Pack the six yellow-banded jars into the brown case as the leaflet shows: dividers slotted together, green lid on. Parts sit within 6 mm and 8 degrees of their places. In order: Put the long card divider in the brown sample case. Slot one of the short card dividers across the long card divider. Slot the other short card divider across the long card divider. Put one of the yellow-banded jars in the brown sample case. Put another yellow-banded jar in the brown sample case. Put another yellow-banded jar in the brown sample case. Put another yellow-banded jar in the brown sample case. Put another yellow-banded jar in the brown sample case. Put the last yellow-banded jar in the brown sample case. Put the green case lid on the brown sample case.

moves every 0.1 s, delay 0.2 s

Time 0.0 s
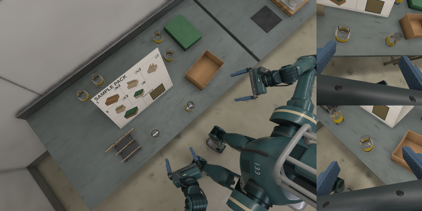C577 R584708317426567494491498600110e682710350 L519714242482565574589478541110e524724142

hold
B501502497
B503506490
B506511479
B509516469
B512521459
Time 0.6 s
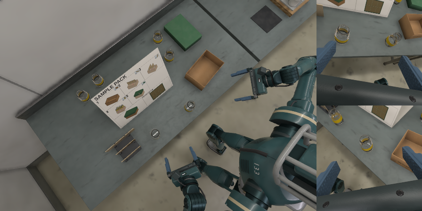C577 R584708317426567497494498600110e683710347 L517714244484565574590479539110e519724144

B514526451
B517530444
B519533439
B520534435
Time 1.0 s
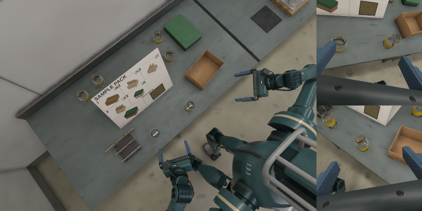C577 R587708317426567507508498600110e689710333 L510714254494565576594479526110e498724155

B521535432
B521535432
B520535434
B519533436
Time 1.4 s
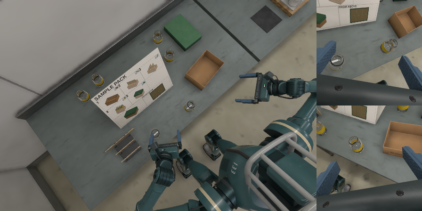C577 R590708316429567522528498596110e693710311 L502714269509565575597478507110e471724175

B518531440
B516528446
B514524454
B511520463
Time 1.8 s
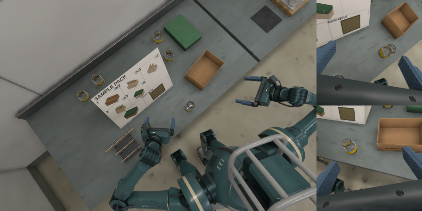C577 R593708315434567534544498590110e693710291 L498714285523565572597478489110e450724197

B508515472
B505509482
hold
hold
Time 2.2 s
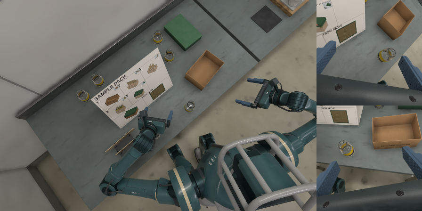C577 R594708314437567540552498585110e692710282 L497714292529565570596478480110e442724209

hold
hold
hold
hold
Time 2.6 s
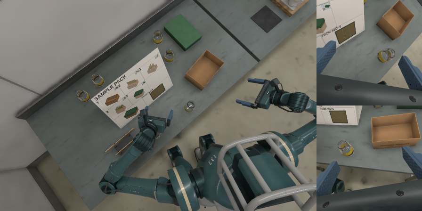C577 R594708314437567540552498585110e692710282 L497714292529565570596478480110e442724209

hold
L487504501501504501460
L473509502502508502460
L461514501502512503460
L454517498503514504460e504504466
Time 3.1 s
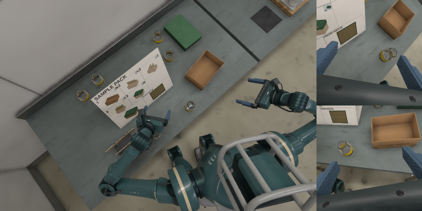C577 R594708314437567540552498585110e692710282 L491716293532565569595480475096e442724203

L451520493503514505460e507511472
L452523488503514505462
L454524482503513504500
L456525476503513504500
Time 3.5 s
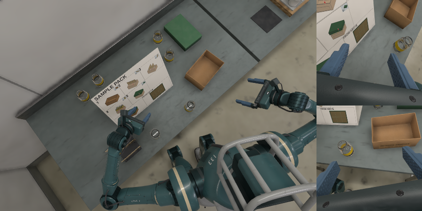C577 R594708314437567540552498585110e692710282 L471724290542564564588487455060e444728191

L459525470502512504500
L462524465502511504500
L465523461501511504500
L467521459501511503500
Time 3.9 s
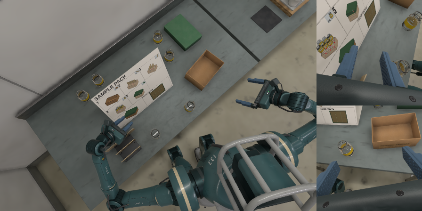C577 R594708314437567540552498585110e692711282 L453734278549564559580493440040e450738185

L470520459501512503500e505498482
L473518460502511504500e501486476
L480513468501509503500e499482479
L487508478500506502500e499486487
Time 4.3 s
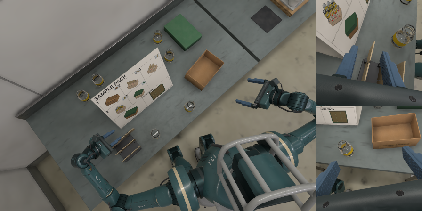C577 R594708314437567540552498585110e692710282 L440743260556564553570499428040e452738178

L494504490500503501500e499493495
L498502497
hold
hold
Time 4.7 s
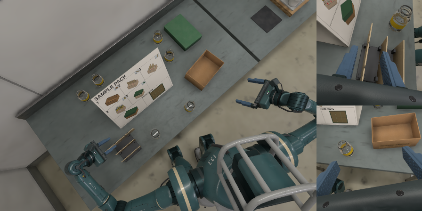C577 R594708314437567540552498585110e692710282 L437745254557565550566500425040e452734174

L504512502499500501478
L507524505
L509530506
L509529506
L508525506
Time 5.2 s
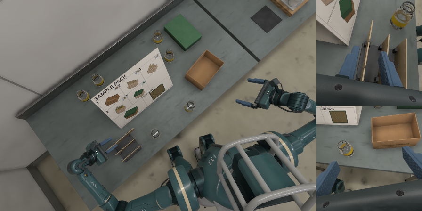C577 R594708314437567540552498585110e692710282 L439752255557566549565500424026e454737174

L507521506
L506518506
L506516506
L504509504
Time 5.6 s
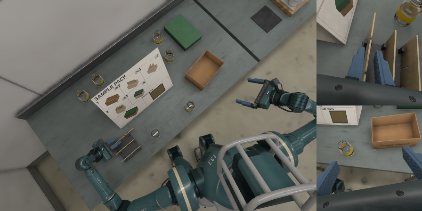C577 R594708314437567540552498585110e692710282 L442762258557566549565500424018e456741173

hold
hold
hold
L500501499500500500482
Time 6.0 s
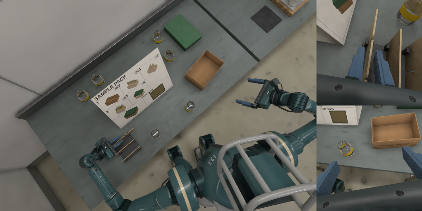C577 R594708314437567540552498585110e692710282 L443765259557566549565500424018e457742174

hold
L500500500
hold
hold
hold
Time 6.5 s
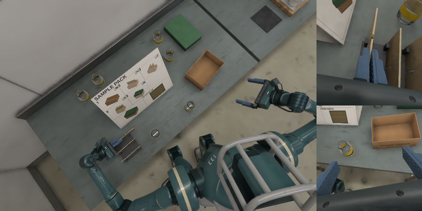C577 R594708314437567540552498585110e692710282 L444765259557566549565500424002e457742173

R500498500 L499498500
R500492500e500492500 L499492500e499490500
R500484500e499485501 L500483500e500482500
R500477500e500475499 L500476500e500477500
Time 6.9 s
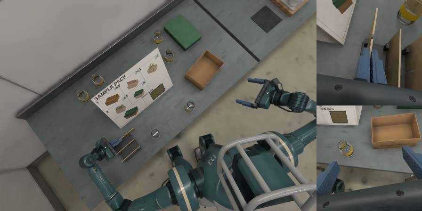C577 R594707314437567540552498585110e692708282 L443764259557566549565500424002e457741173

R500473500e504464495 L500473500e499476500
R500473500e504464494 L500474500e499477500
R500477500e501475498 L500478500e500478500
R499479500e499480501 L500479500e500478500
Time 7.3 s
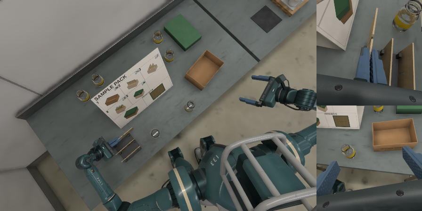C577 R594696314437567540552498585110e693695280 L443753259557566549565500424002e456731173

R499482500e497487504 L500482500e501479500
R500487500e496497507 L500488500e501483500
hold
hold
